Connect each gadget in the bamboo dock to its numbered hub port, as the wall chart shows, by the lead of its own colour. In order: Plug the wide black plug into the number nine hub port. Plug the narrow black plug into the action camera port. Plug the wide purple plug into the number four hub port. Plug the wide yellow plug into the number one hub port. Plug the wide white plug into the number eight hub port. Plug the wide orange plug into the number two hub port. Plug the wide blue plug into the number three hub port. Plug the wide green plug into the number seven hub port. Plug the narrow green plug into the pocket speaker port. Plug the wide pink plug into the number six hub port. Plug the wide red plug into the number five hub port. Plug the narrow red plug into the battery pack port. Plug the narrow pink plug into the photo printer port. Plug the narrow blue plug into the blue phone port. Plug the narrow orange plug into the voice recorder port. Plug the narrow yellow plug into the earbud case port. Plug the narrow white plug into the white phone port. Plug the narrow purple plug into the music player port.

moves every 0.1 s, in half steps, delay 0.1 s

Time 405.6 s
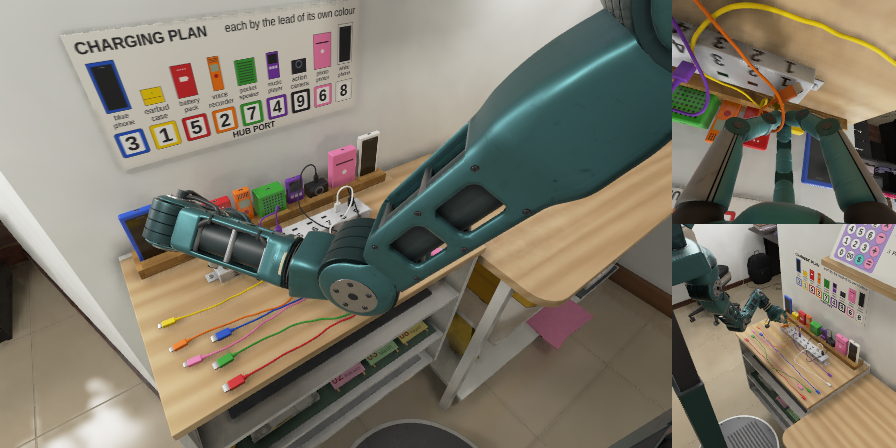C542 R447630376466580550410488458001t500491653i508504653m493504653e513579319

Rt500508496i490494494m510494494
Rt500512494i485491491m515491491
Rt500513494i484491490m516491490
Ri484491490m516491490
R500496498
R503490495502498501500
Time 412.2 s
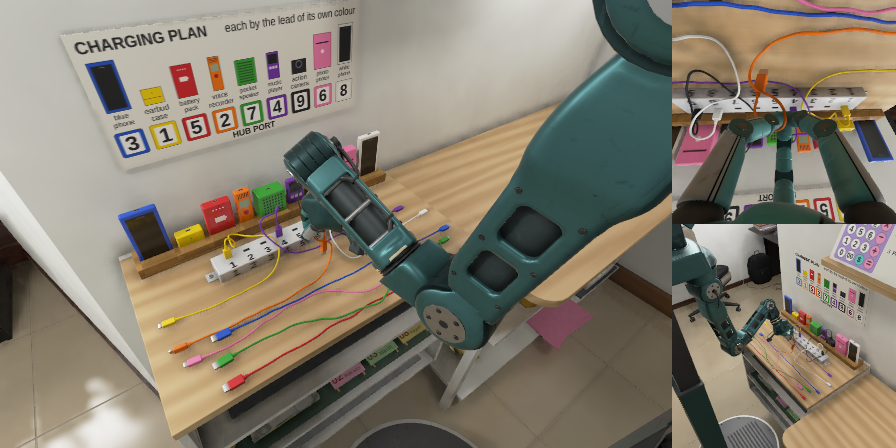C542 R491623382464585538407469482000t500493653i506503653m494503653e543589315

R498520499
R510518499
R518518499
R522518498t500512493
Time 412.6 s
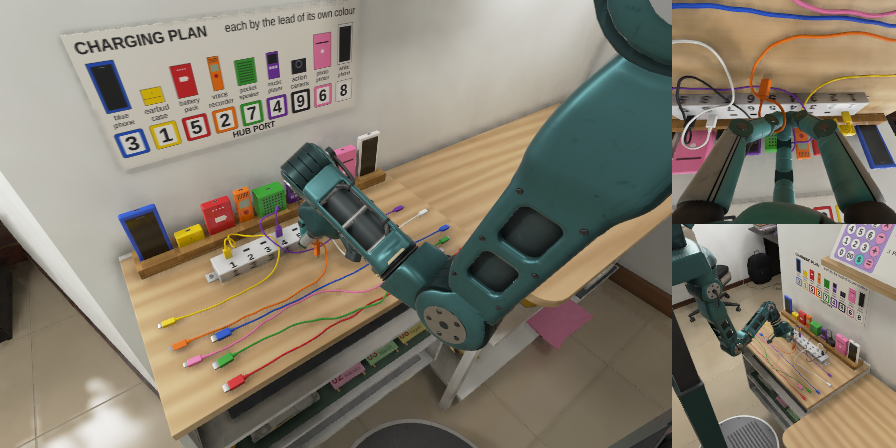C542 R491628382464585538407468481000t500493653i506503653m494503653e543589314

R526518497
R531520498
R534522497
R536524497
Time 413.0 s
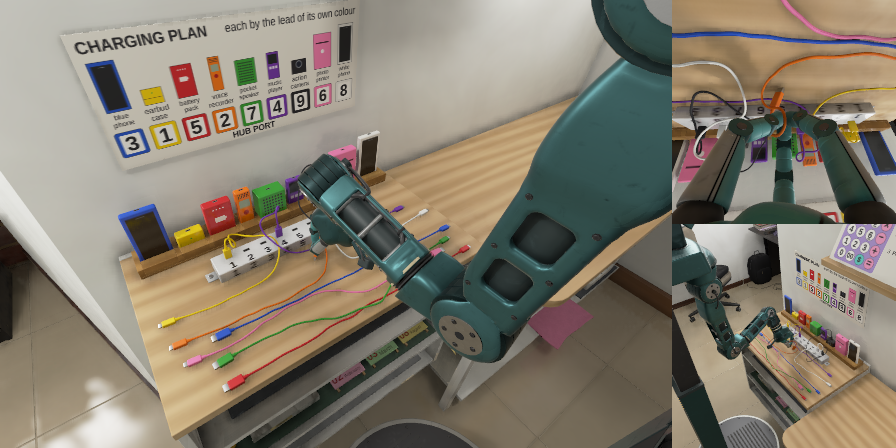C542 R497632382463585538407468481000t500493653i506503653m494503653e547589311

R536526497
R538528496
R536526497
R534526497
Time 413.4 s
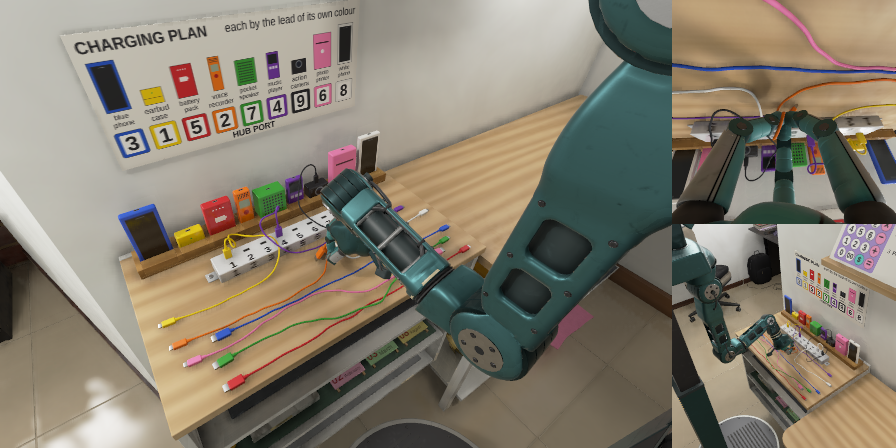C542 R505638381463585538407468481000t500493653i506503653m494503653e552590307

R534524497
R531520498
R526516497
R518510497
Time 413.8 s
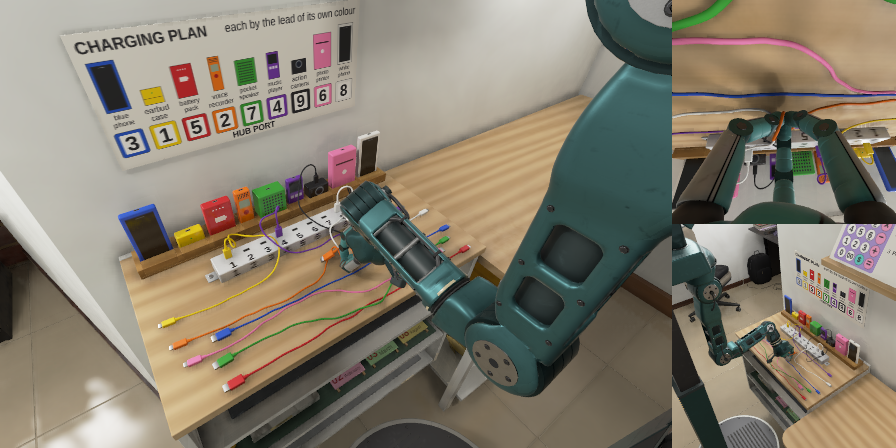C542 R512643381463585538407468481000t500493653i506503653m494503653e555590302

R510506499
R506502500
hold
hold
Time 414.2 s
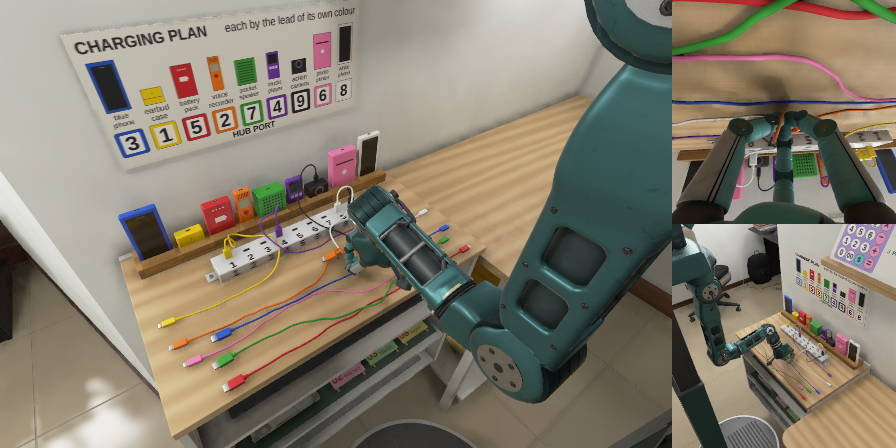C542 R514644380463585538407468481000t500493653i506503653m494503653e556590301

hold
hold
hold
hold
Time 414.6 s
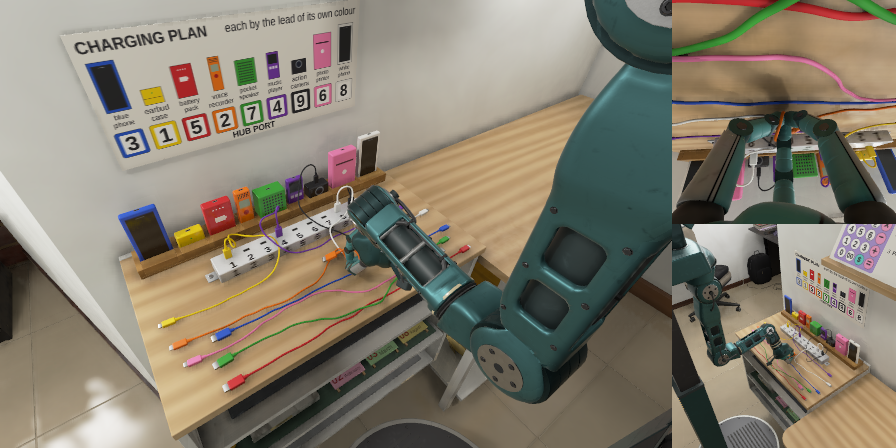C542 R514644380463585538407468481000t500493653i506503653m494503653e556590301

hold
Rt500510494i486492491m515492490
Rt500503497i494497495m506496495
Rt500493499i505503498m496503498
Rt500490500i509505500m491505499
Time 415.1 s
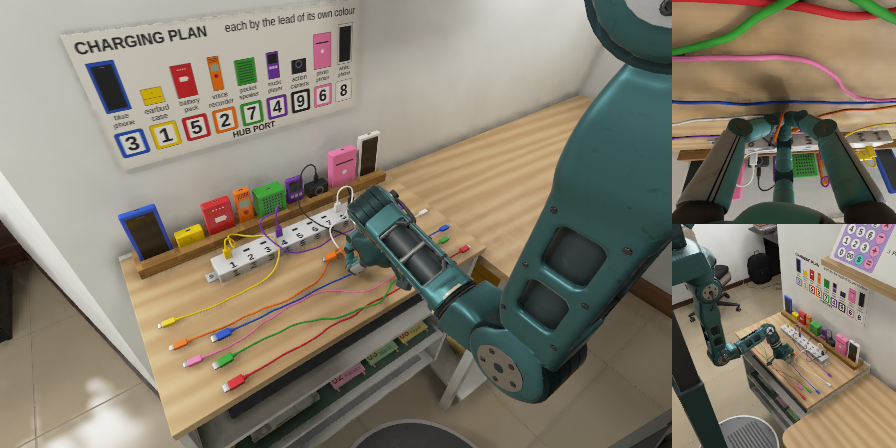C542 R514644380463585538407468481000t500492652i506504652m494504653e556590301

hold
hold
hold
hold
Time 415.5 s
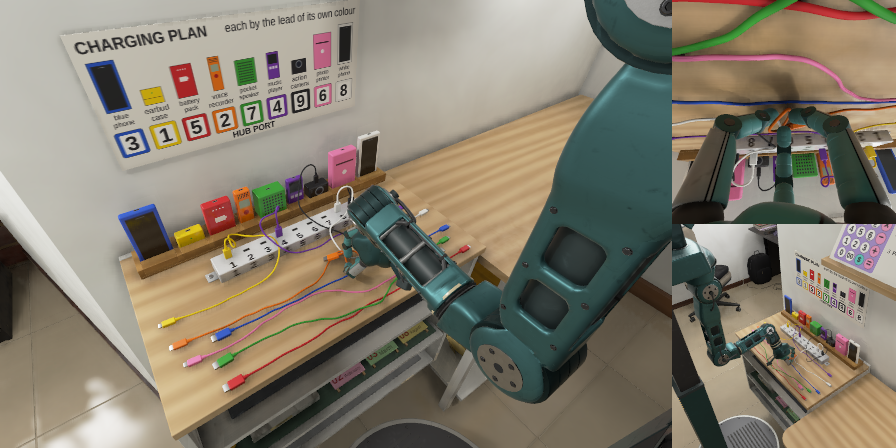C542 R514644380463585538407468481016t500483652i514508653m486508652e556590301

hold
hold
R500498500
R501496498
